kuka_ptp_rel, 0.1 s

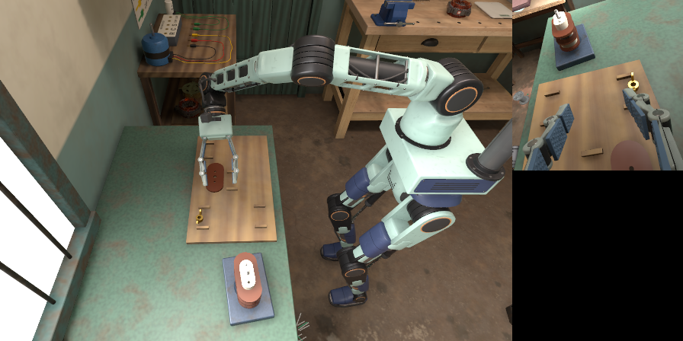R joints -7 74 -41 68 -96 -97 -143, 605 67 106, -8 79 -61, 100 8 -3, 73. Torso joints 412. Base. Camera 533 640 814, -4 -65 -76, -100 2 3

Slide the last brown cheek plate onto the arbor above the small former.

PTP_REL {A1 3.08, A2 1.87, A3 0.19, A4 -4.11, A5 0.02, A6 -0.92, A7 0.81}
GRIP(74.1)
